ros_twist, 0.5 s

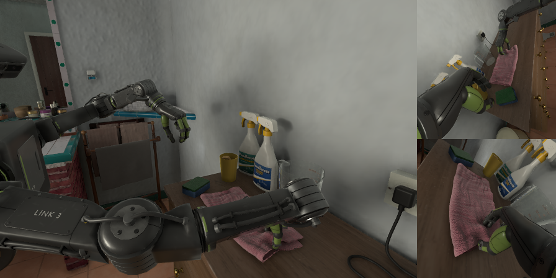R 636 -352 19, 5 7 -100, 48 87 9, 41, tips 15 20 124, 24 76 125, 6 76 125, -10 40 66, -22 39 58. L 520 28 200, 12 -14 -98, -61 77 -18, 24, tips 15 -27 124, 24 -66 125, 6 -66 125, -10 -40 66, -22 -39 60. Camera 282 -696 427, 43 86 -29, 89 -45 -2

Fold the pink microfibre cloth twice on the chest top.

right_twist: {linear: {x: 0.001, y: 0.000, z: 0.000}, angular: {x: 0.00, y: 0.00, z: 0.00}}
right_gripper: {position: 0.000}
right_thumb: {thumb_x: 0.005, thumb_y: 0.075, thumb_z: -0.019}
right_index: {index_x: -0.002, index_y: -0.032, index_z: -0.007}
right_middle: {middle_x: -0.002, middle_y: -0.030, middle_z: -0.008}
right_ring: {ring_x: 0.001, ring_y: -0.001, ring_z: -0.008}
right_little: {little_x: 0.002, little_y: 0.000, little_z: -0.007}
left_twist: {linear: {x: 0.000, y: -0.001, z: 0.000}, angular: {x: 0.00, y: 0.00, z: 0.00}}
left_gripper: {position: 0.024}
left_thumb: {thumb_x: 0.000, thumb_y: 0.000, thumb_z: 0.000}
left_index: {index_x: 0.000, index_y: 0.000, index_z: 0.000}
left_middle: {middle_x: 0.000, middle_y: 0.000, middle_z: 0.000}
left_ring: {ring_x: 0.000, ring_y: 0.000, ring_z: 0.000}
left_little: {little_x: 0.000, little_y: 0.000, little_z: 0.000}
